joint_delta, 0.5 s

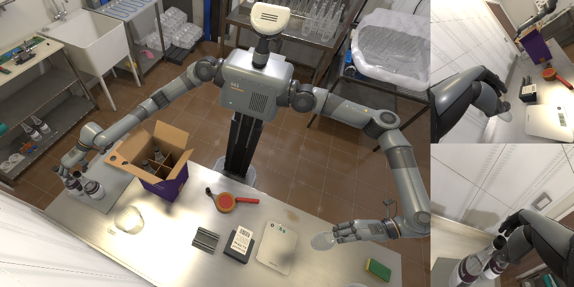R joints 22 47 0 68 29 -44 19, 673 -604 289, 27 -11 -96, 88 -37 29, 44, tips 17 17 123, 26 77 125, 6 77 125, -13 41 66. L joints 17 95 -24 71 157 -78 -90, 486 505 379, 17 -33 -93, -42 83 -37, 20, tips 17 -28 124, 25 -65 125, 6 -65 125, -14 -66 121. Torso joints 858. Base. Camera 841 112 1195, -53 -19 -83, -39 92 4

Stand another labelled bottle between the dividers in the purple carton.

R501489494478494522498494t500504500i499495500m500496500r500500500 L500500500500500500500499t500500500i500499501m500500500r500500500 B500500500
